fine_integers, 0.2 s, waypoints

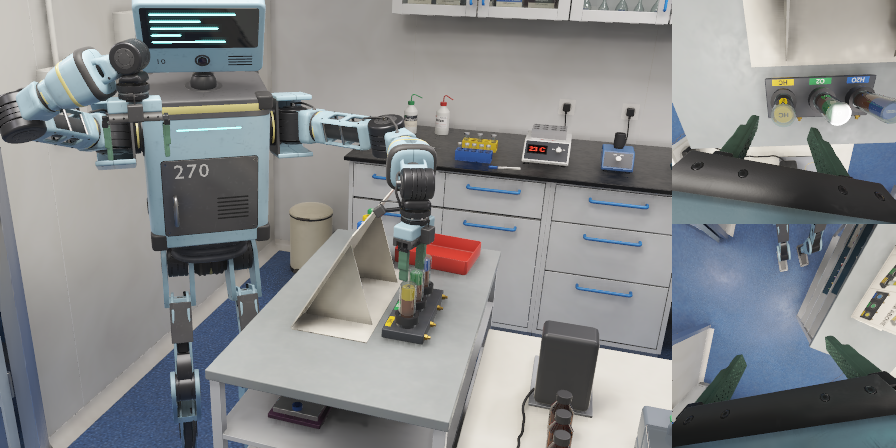R 389 -187 432, 0 0 -100, 0 100 0, 110. L 596 392 171, 0 0 -100, -63 77 0, 68. Base. Camera 1934 -202 840, -89 27 -36, 29 96 1
38886,-18700,43199,33,-31393,-60,11000,59581,39197,17085,10534,-29552,-8,6800,0,0,0

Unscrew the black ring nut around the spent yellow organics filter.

38871,-18676,43182,34,-31393,-59,11000,59474,38785,15336,10535,-29550,-4,6800,5,-8,0
